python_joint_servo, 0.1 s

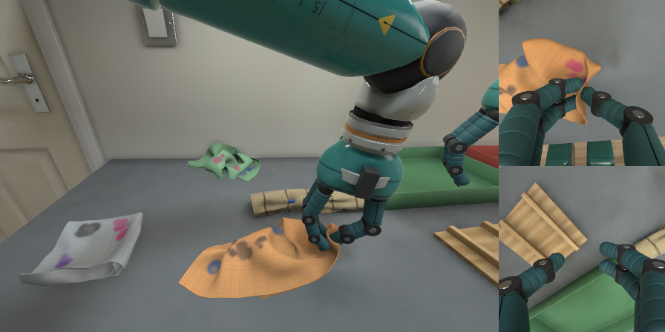R joints 109 75 -120 101 108 -58 -25, 450 -338 140, 0 0 -100, 49 87 0, 39, tips 0 -29 145, 12 28 146, -12 28 146. L joints 96 6 -91 67 -90 78 -23, 413 -116 62, 3 10 -99, -25 -96 -10, 0, tips 0 7 143, 12 -7 145, -12 -7 145. Torso joints 486. Base. Head 0 28. Camera 199 0 291, 88 0 -47, 0 -100 0
right.servo_j([1.901, 1.314, -2.099, 1.763, 1.878, -1.015, -0.432])
right.gripper.move(0.039)
right.move_thumb(0.000, -0.029, 0.145)
right.move_index(0.012, 0.028, 0.146)
right.move_middle(-0.012, 0.028, 0.146)
left.servo_j([1.674, 0.096, -1.581, 1.176, -1.579, 1.355, -0.404])
left.gripper.move(0.000)
left.move_thumb(0.000, 0.007, 0.143)
left.move_index(0.012, -0.007, 0.145)
left.move_middle(-0.012, -0.007, 0.145)
torso.move(0.486)
base.move(0.000, 0.000, 0.000)
head.move(0.000, 0.487)

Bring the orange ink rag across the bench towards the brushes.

right.gripper.move(0.040)
right.move_thumb(0.000, -0.029, 0.146)
left.servo_j([1.673, 0.032, -1.591, 1.097, -1.583, 1.362, -0.414])
left.move_thumb(0.000, -0.008, 0.135)
left.move_index(0.012, 0.004, 0.139)
left.move_middle(-0.012, 0.006, 0.139)
